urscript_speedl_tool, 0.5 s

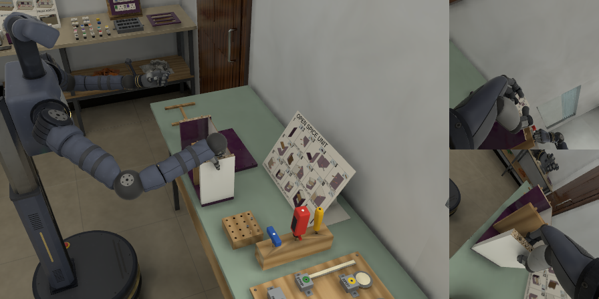R -23 1023 1177, 24 97 9, -34 0 94, 9, tips 15 36 124, 23 60 125, 6 60 125, -10 43 56, -22 42 51. L -279 910 1655, 48 -33 -81, -85 4 -52, 11, tips 18 -29 106, 18 -66 108, 6 -43 74, -9 -40 66, -22 -40 59. Base. Camera 2086, 0 63 78, 100 -1 0

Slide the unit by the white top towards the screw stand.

speedl(in_tool([-0.013, -0.084, 0.004, 0.00, -0.01, -0.05]), a=5) # right
rq_move(255) # right
set_thumb([0.000, 0.000, 0.000]) # right
set_index([0.000, 0.000, 0.000]) # right
set_middle([0.000, 0.000, 0.000]) # right
set_ring([0.000, 0.000, 0.000]) # right
set_little([0.000, 0.000, 0.000]) # right
speedl(in_tool([0.000, 0.000, 0.000, 0.00, 0.00, 0.00]), a=5) # left
rq_move(227) # left
set_thumb([0.000, 0.000, 0.000]) # left
set_index([0.000, 0.000, 0.000]) # left
set_middle([0.000, 0.000, 0.000]) # left
set_ring([0.000, 0.000, 0.000]) # left
set_little([0.000, 0.000, 0.000]) # left
set_base([0.000, 0.000, 0.000])
